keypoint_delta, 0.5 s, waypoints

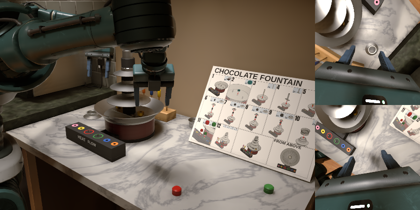R -14 274 834, -4 91 42, 100 0 9, 78. L -251 287 1230, -7 96 -27, -97 0 25, 70. Base. Camera 487, 0 32 95, 100 -1 0

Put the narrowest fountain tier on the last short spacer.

R500500500 L455622529503503505504503508
